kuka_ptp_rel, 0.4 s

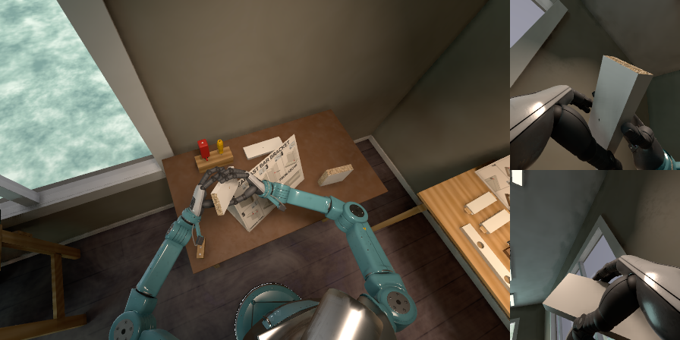R joints 76 21 -72 83 -138 -28 -98, 544 90 1210, -17 98 9, 67 4 74, 69, tips 15 5 125, 21 89 125, 4 90 125. L joints 74 49 -70 97 45 23 78, 577 83 1180, 13 -99 -7, -67 -4 -75, 96, tips 15 10 123, 21 -103 125, 4 -104 125. Torso joints 284. Base. Camera 273 151 1910, 40 -22 -89, -35 -93 7

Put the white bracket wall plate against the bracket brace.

R: GRIP(54.3)
L: PTP_REL {A1 2.12, A2 6.84, A3 -2.90, A4 0.35, A5 -2.55, A6 5.24, A7 6.40}
